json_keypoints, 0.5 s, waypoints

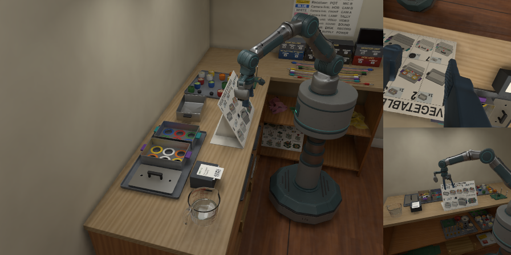R 472 475 273, -1 -7 -100, 19 98 -7, 70. Base. Camera 396 1883 1116, 20 -79 -58, -97 -23 -3
{"arm": {"points": [473.9, 483.0, 393.2, 463.5, 430.8, 276.6, 480.7, 518.9, 270.3]}, "base": [0.0, 0.0, 0.000]}

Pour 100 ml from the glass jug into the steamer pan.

{"arm": {"points": [468.0, 539.1, 345.5, 445.1, 493.4, 227.9, 484.4, 574.3, 223.3]}}
